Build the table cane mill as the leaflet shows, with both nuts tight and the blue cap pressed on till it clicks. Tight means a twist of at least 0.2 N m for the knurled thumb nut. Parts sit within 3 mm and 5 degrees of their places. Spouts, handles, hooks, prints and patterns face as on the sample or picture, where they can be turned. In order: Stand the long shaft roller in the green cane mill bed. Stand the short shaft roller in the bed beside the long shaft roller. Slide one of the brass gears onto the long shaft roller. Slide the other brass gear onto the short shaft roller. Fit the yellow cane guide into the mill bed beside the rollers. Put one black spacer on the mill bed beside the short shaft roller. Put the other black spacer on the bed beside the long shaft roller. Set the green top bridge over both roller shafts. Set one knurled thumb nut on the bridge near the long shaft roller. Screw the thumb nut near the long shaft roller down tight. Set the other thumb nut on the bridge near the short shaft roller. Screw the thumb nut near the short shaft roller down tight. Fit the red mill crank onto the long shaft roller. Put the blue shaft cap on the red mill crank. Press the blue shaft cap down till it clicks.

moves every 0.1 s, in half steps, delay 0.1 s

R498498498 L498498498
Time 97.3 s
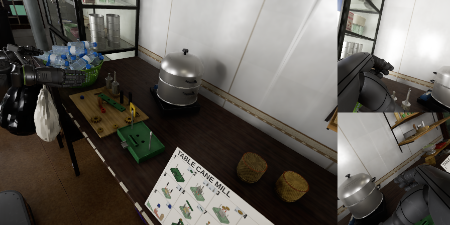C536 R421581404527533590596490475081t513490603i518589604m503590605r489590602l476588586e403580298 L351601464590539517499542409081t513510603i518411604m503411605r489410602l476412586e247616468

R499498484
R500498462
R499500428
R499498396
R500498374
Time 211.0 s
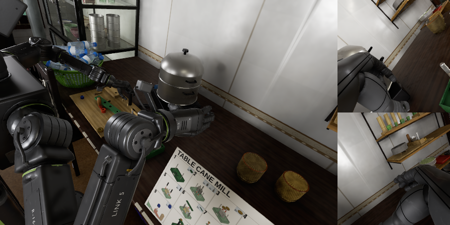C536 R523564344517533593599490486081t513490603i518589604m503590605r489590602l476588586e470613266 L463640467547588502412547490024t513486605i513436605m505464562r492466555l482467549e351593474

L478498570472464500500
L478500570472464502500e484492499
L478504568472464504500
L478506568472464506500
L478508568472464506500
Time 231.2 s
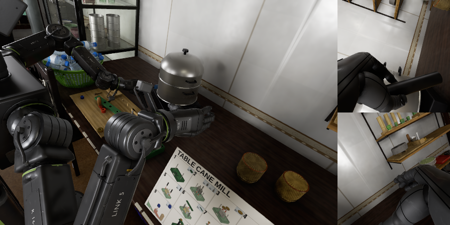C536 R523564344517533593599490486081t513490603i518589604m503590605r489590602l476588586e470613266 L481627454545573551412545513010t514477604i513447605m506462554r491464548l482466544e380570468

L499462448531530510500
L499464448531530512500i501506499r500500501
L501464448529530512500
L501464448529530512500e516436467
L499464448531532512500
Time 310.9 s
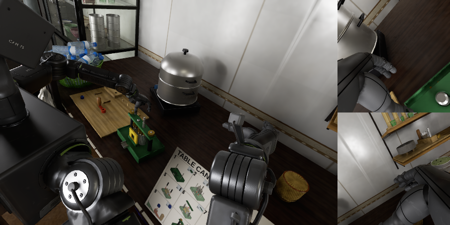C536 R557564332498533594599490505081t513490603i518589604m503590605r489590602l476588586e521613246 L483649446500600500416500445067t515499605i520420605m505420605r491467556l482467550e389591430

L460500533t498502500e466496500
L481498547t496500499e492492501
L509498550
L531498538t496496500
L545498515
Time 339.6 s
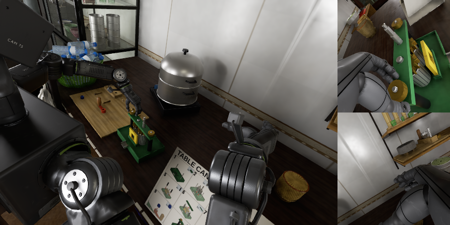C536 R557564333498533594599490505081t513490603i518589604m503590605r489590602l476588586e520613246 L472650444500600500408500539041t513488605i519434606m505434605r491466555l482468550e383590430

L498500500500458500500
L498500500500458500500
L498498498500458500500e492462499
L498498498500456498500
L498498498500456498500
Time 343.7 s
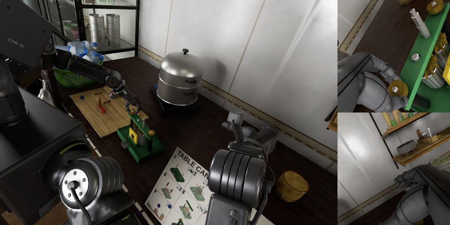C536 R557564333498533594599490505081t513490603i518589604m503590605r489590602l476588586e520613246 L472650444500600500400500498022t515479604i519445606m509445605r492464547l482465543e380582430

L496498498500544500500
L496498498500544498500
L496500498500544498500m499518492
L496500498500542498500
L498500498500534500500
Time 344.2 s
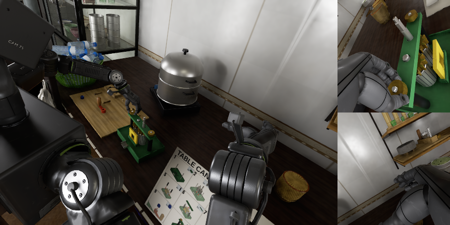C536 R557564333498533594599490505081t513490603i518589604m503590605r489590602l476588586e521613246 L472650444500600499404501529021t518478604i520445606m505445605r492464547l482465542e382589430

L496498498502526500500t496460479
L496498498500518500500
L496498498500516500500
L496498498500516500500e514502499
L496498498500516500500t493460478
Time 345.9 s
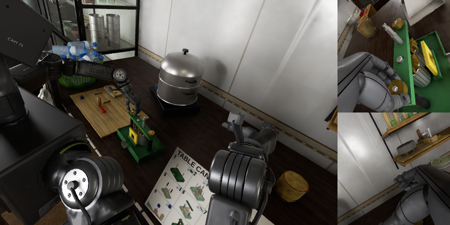C536 R557564333498533594599490505081t513490603i518589604m503590605r489590602l476588586e520613246 L472650444500600499411501546024t519480604i520443606m505444605r492464547l482465542e385592430

Lt499502500i500499500m500499500
Lt499502500i500498500m500498500
L498500500t498506500i500494500m500494500r500500501l500500501
Lt496508500i500491499m501489499r500503503l501502504
Lt496505500i500494499m501492500r500502505l500501503
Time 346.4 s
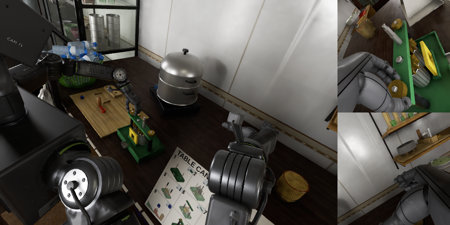C536 R557564333498533594599490505081t513490603i518589604m503590605r489590602l476588586e520613246 L472650444500600499411501546037t517486604i520437606m505436605r492465548l482466544e385592430

Lt497502500m500497500r500501503l500501505
Lt498500500m500501500r500500502
Lr500500502l501501503
Lm500501500
Lr500500502
Lr500500502l500500501
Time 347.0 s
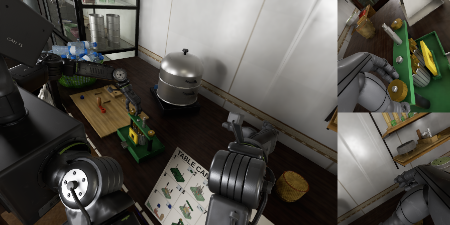C536 R557564333498533594599490505081t513490603i518589604m503590605r489590602l476588586e520613246 L472650444500600499411501546042t513488604i520434605m505434605r492466554l482467550e385592430

hold
L498492498
L498472498r500500501
L494452498500496498500
L482440499498486494500
L468444496495476488500
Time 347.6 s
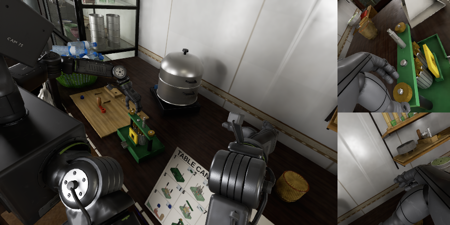C536 R557564333498533594599490505081t513490603i518589604m503590605r489590602l476588586e520613246 L471643444502600499410502544041t513488604i520434605m505434605r492466555l482467550e383589430

L458460497493468484500
L452478495493462482500e413488490
L450492495493460482500e413490486
L450498495493458480500e415494481
L450500495493458480500e416496477
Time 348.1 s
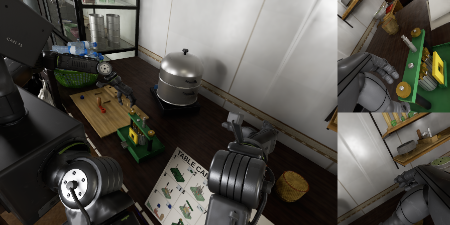C536 R557564333498533594599490505081t513490603i518589604m503590605r489590602l476588586e520613246 L462638443515599496403515516041t513488604i520434605m505434605r492466555l482467550e364586428

L450500495493460480500
L449500493493460482500
L450500495493460482500
L452502495493458482500
L452502495491458483500
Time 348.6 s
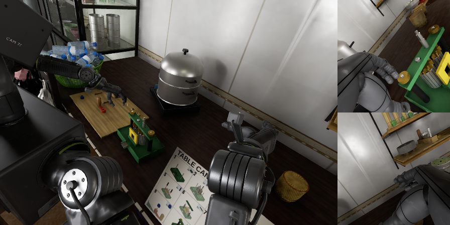C536 R557564333498533594599490505081t513490603i518589604m503590605r489590602l476588586e520613246 L451638443530595499406529484041t513488604i520434605m505434605r492466555l482467550e347584422

L454504495491458485500
L456504499491458487500
L456506503491458489500
L458508509491456491500
L459510513494454492500
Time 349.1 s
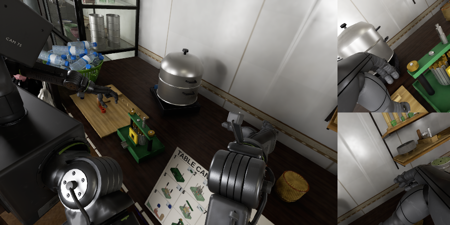C536 R557564333498533594599490505081t513490603i518589604m503590605r489590602l476588586e520613246 L442640443539592503419536453041t513488604i520434605m505434605r492466555l482467550e335590415

L461510517494454494500
L463512518492454497500
L465514520492456499500
L467516524490456501500
L470518526490456503500
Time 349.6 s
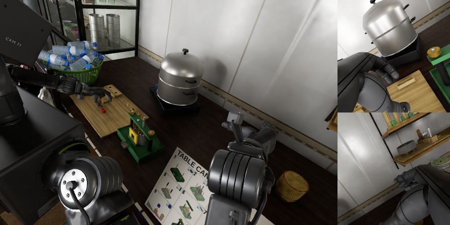C536 R557564333498533594599490505081t513490603i518589604m503590605r489590602l476588586e520613246 L434643448538592511442533426041t513488604i520434605m505434605r492466555l482467550e331594411

L474520530490456505500
L476520532490456507500
L478522535489458509500
L480522535487458511500e530500524
L480524539487458513500
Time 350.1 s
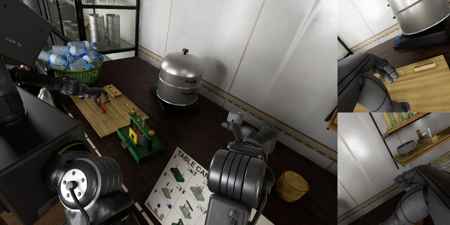C536 R557564333498533594599490505081t513490603i518589604m503590605r489590602l476588586e520613246 L429648456529595514468523408041t513488604i520434605m505434605r492466555l482467550e335596414

L483524541487460513500
L485526543487460513500
L485526543487460513500
L487526543487460513500
L487526545489460513500
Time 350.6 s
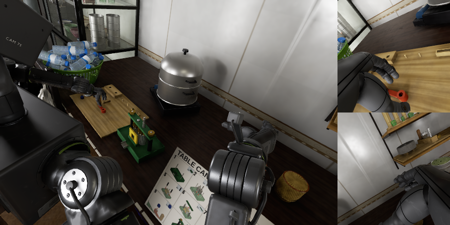C536 R557564333498533594599490505081t513490603i518589604m503590605r489590602l476588586e520613246 L425654466516598511497511401041t513488604i520434605m505434605r492466555l482467550e345598420

L485526545489460513500
L485528545489460513500e554504525
L485528543489460511500e556496524
L487530543489460511500e564490526
L487540543489460511500e568490524
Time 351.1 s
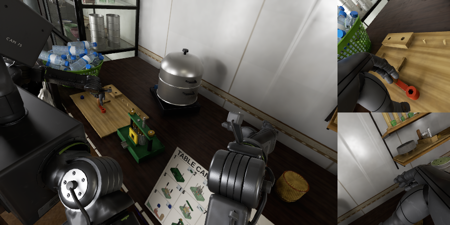C536 R557564333498533594599490505081t513490603i518589604m503590605r489590602l476588586e520613246 L422660475505600505524503403041t513488604i520434605m505434605r492466555l482467550e354599424

L486548539491464509500e570494522
L490552525494476506500e557496516
L495548510e539500510
L496530502e520500505
hold
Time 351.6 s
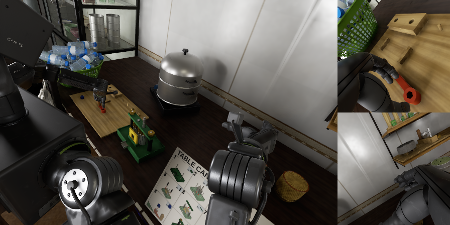C536 R557564333498533594599490505081t513490603i518589604m503590605r489590602l476588586e520613246 L420671481499600500543500410041t513488604i520434605m505434605r492466555l482467550e367597428

hold
hold
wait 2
L500512498500498500500
L502524498500496498500
L502534498
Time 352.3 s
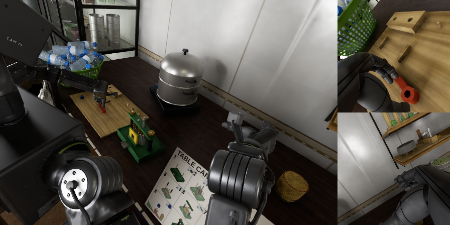C536 R557564333498533594599490505081t513490603i518589604m503590605r489590602l476588586e520613246 L420674481500600500543500410041t513488604i520434605m505434605r492466555l482467550e368598428

L500534500
L500532498502498500500
L500526498
L498516498
hold
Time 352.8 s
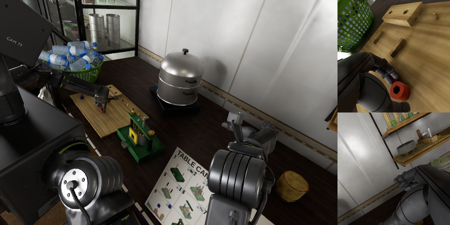C536 R557564333498533594599490505081t513490603i518589604m503590605r489590602l476588586e520613246 L420680481500600500545500411041t513488604i520434605m505434605r492466555l482467550e370602428

hold
Lt499497500i500503500m500502500
Lt499495500i500505500m500504500
Lt500495500i500505500m500504500
Lt500496500i500505500m500504500
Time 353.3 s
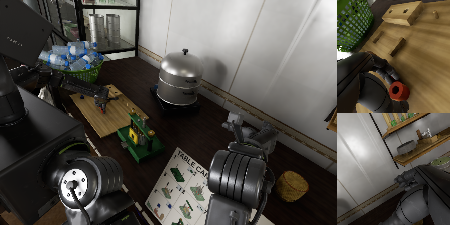C536 R557564333498533594599490505081t513490603i518589604m503590605r489590602l476588586e520613246 L420681481500600501545500411034t512484604i520438605m505437605r492466555l482467550e370602428

Lt500496500i500504500m500504500
Lt500496500i500504500m500504500
Lt500496500i500505500m500504500
Lt500501500m500504500
Li500505500m500504500
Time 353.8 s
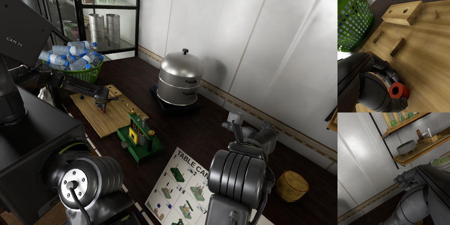C536 R557564333498533594599490505081t513490603i518589604m503590605r489590602l476588586e520613246 L420681481500600500545500411024t512481605i520445605m505443605r492466555l482467550e370602428

Li500505500m500504501
Li500505500m500504500
Li499506500m500505500
Lt500498500i499501500m500501500
Lt501486497i499505498m500504498r500500499l500500499
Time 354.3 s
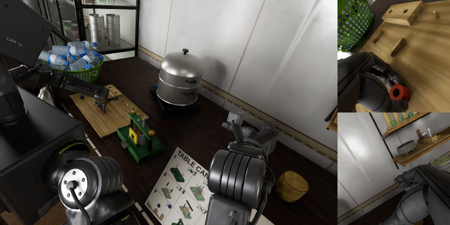C536 R557564333498533594599490505081t513490603i518589604m503590605r489590602l476588586e520613246 L420680481500600501545500411023t512484605i520450606m505448605r492466555l482467550e370602428

Lt503475493i498509496m500508496r500500497l501500498
hold
Li498510496m499509496r500500498l501500498
Lt502477494i498511496m499510496r500500498l500500498
Lt502477493r500500498
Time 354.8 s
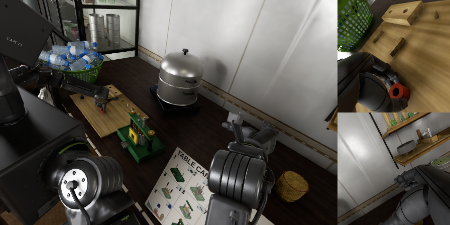C536 R557564333498533594599490505081t513490603i518589604m503590605r489590602l476588586e520613246 L420681481500600500545500411020t512481604i520450605m505448605r492466552l482467547e370602428

Lt502476493r500500498l500500498
Li498512496r500500498
Lt502475492i498512495m500511495r500500498l501499498
Lr500500498
Lt502474492i497513495m500512495r500499498l500499498
L500496498t502474491
L500478498t503473491
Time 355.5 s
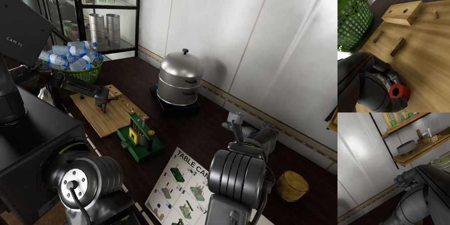C536 R557564333498533594599490505081t513490603i518589604m503590605r489590602l476588586e520613246 L420681481500600500545500411019t512481604i520450605m505448605r492466548l482466544e370602428

L502456498500502500500m499513494r499499499l500499499
L512436497504512498500
L526430492508524494500t503472489i497516493m499515492e478464501
L537436490509536491500r500499500
L543452487511540491500t503472490m500516492
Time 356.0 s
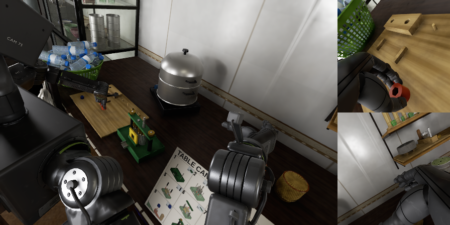C536 R557564333498533594599490505081t513490603i518589604m503590605r489590602l476588586e520613246 L423670480502600503536502407019t512479604i521450606m504447606r491465547l482465543e366596428

L545464487511542491500
L545470489513542491500
L545472489513544491500
L545472489513544491500
L545472487513544489500e486490497
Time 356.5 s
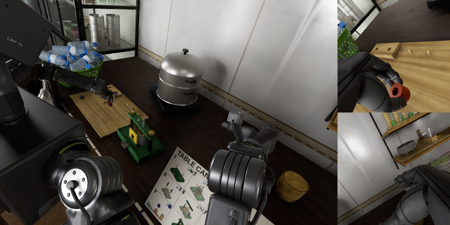C536 R557564333498533594599490505081t513490603i518589604m503590605r489590602l476588586e520613246 L433663478510599509508508401019t512479604i521450605m505447606r492464547l482465543e363594428

L545472487513544489500e492492499
L545470487513542489500e492490499
L545472487511542491500
L543472487511544491500
L543472487511544491500
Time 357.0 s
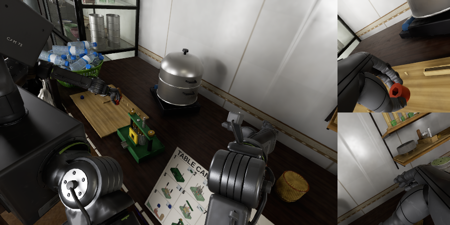C536 R557564333498533594599490505081t513490603i518589604m503590605r489590602l476588586e520613246 L445657475522597513473519406019t512479604i521450605m505447606r492464547l482465543e361592427

L543470487511544491500
L543472485511544491500
L543472483512544493500
L541472479512544495500e512476505
L539470479510544495500
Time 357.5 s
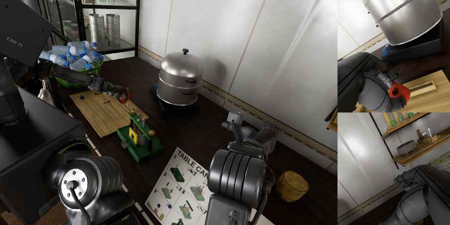C536 R557564333498533594599490505081t513490603i518589604m503590605r489590602l476588586e520613246 L456651472531594512444528422019t512480604i521450605m505447606r492464547l482465543e361590427

L539472477510546497500
L539472475508546499500
L538472473508544499500
L536470472508544501500
L534472470508544501500
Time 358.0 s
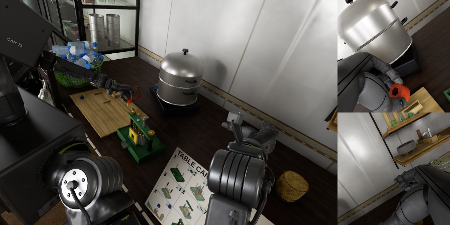C536 R557564333498533594599490505081t513490603i518589604m503590605r489590602l476588586e520613246 L465645467535593506421533448019t512480604i521450605m505447606r492464547l482465543e369578429

L532470468508544503500
L530472468508544503500e571432489
L528472466508544505500e561448488
L528474464508544507500t505472490m499516491e550468491
L526474460506544508500e542478491
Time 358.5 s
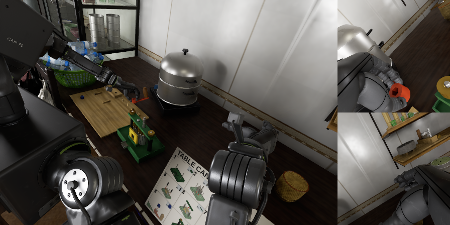C536 R557564333498533594599490505081t513490603i518589604m503590605r489590602l476588586e520613246 L472640460533594500408533480019t512480604i521450605m505447606r492464547l482465543e384564426

L526474460507544510500e540482491
L523476458507542510500e540484491
L523474456507542510500t501472490i496516493m501514493e538486492
L521476455509542509500e536488492
L521476455509542509500e534494494
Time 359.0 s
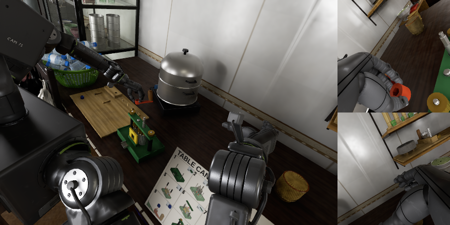C536 R557564333498533594599490505081t513490603i518589604m503590605r489590602l476588586e520613246 L478635450525597495404525513018t514480604i520450606m503448605r492464547l482465543e392560424

L519476453507542510500e532496494
L519476453507542512500e534498494
L519476453507542512500t500472490e534502494
L519476451507542510500e534504494
L519478451507542510500e534506494
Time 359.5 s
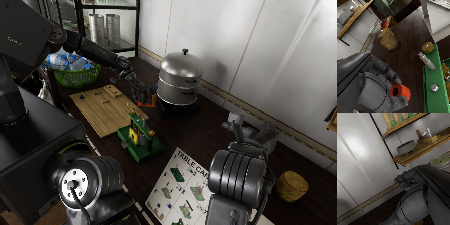C536 R557564333498533594599490505081t513490603i518589604m503590605r489590602l476588586e520613246 L483630440514599494412515545018t513480604i519449606m502448605r492464547l482465543e399559422

L517476451506542508500t499472490m502515492e532506494
L517476453506542508500e536510494
L517476453506542508500e538512494
L519478451506544508500e540514491
L517480455505540508500e542516491
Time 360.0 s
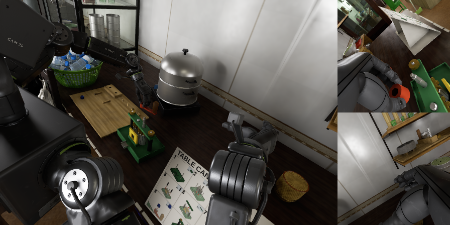C536 R557564333498533594599490505081t513490603i518589604m503590605r489590602l476588586e520613246 L487625429506600497430506572019t509480604i519450605m505447605r492464547l482465543e407560421

L510486467502528506500e530514494
L503492484t506472490
hold
hold
hold
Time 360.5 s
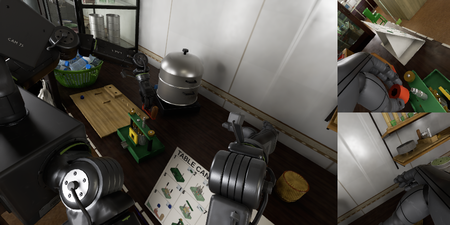C536 R557564333498533594599490505081t513490603i518589604m503590605r489590602l476588586e520613246 L489624424501600498443502582019t508480604i519450605m505447606r492464547l482465543e410562420

L505502482502514500500
L510510469502526502500t507472490e530524496
L510526471502524504500e530532498
L503540486
L498532496500504500500
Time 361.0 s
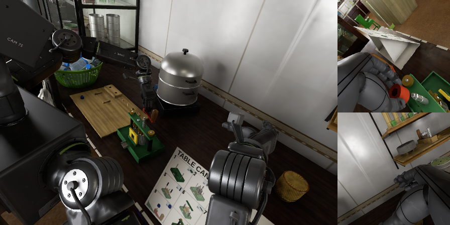C536 R557564332498533594599490505081t513490603i518589604m503590605r489590602l476588586e520613246 L491627420499600499453500588019t510480604i519450605m505447606r492464547l482465543e415566419

L496516498
hold
hold
hold
L496498498500496494500
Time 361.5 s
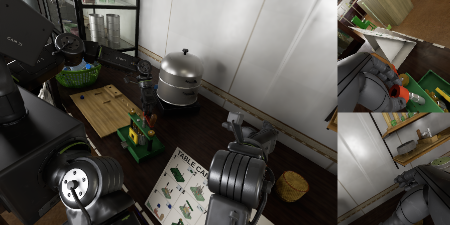C536 R557564333498533594599490505081t513490603i518589604m503590605r489590602l476588586e520613246 L491630420500600499453500589018t511480604i519451605m505447606r492464547l482465543e415567420

L492498497497490488500i498514494m500517491e469506516
L488498495495484480500e446512526
L486498495494482474500e436514528
L488496495494482476500t504474490i499511496m496515494
L492498495497486482500i499508497m498506499
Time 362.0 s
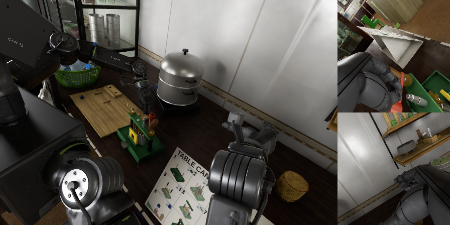C536 R557564333498533594599490505081t513490603i518589604m503590605r489590602l476588586e520613246 L489630419512599497446508584000t512465600i518459602m506458600r492464547l482465543e404568424

L494500496497492488500t500508504i502494503m499494505r500502508l500502507
L496500498t500504504i502499502m500498504
Lt500502503i502500502m500500503
L498498500500500500500t500497501m500503501
Lt500495500i500502500r500500501
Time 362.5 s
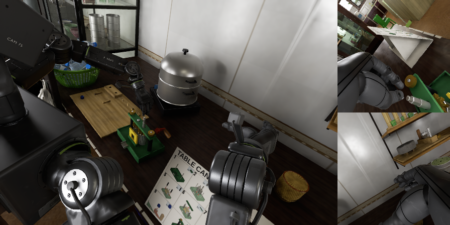C536 R557564333498533594599490505081t513490603i518589604m503590605r489590602l476588586e520613246 L489630419518598497443514581000t512468604i520457606m505457605r492466555l482467549e401569425

L496498498t501496499i499504499m500502499
Lt502485494i498508497m499508496r500500498l501500499
Lt503477489i496512495m499512493l501500498
Lt502486494i498507497m500507496r500500497
Lt501497499i500502499m501501499l501500498
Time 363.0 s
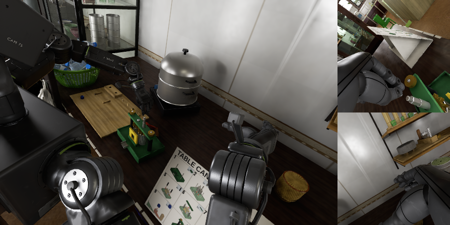C536 R557564333498533594599490505081t513490603i518589604m503590605r489590602l476588586e520613246 L489630419518598497443513581000t512463603i518459605m504460604r492466554l482467548e401569425

Lt501499500i502501500m500499500r500500498l500500498
Lt500498499m499500500r500500498l500500498
Li501499500
Lt500503501i501494502m499503497
Lt499516503i501478504m499509487
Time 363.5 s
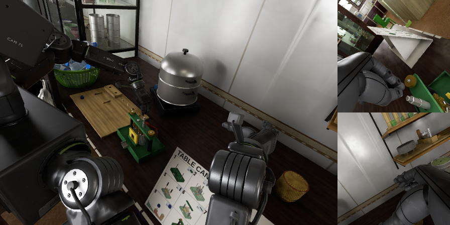C536 R557564333498533594599490505081t513490603i518589604m503590605r489590602l476588586e520613246 L489630419518598497443513581000t512465604i520458605m504459604r492467551l482467546e401569425

Lt499529503i497463502m499509471r500500502l500500501
Lt498537499i494461497m500502465l500500502
Lt500532496i494476496m501496474l500500503
Lt501519496i495486496r500500502l500501502
Li497492497m501498496l500500501
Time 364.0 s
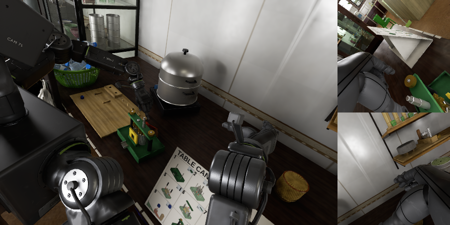C536 R557564333498533594599490505081t513490603i518589604m503590605r489590602l476588586e520613246 L489630419518598497443513581055t512508604i515416606m505464564r492467553l482467548e401569425

Lr500500502l500500502
hold
hold
hold
L498480498t500496501i499504501
L496460500500498500500
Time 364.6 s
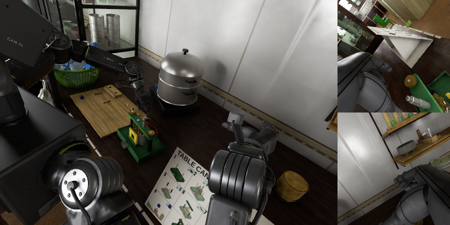C536 R557564333498533594599490505081t513490603i518589604m503590605r489590602l476588586e520613246 L489629419518598497443513581059t512509603i513412604m505463563r492467555l482467550e401569425

L491446511498490502500i500503501
L485448521496482506500
L478468533495472510500
L475494542493464514500
L471512548493460516500
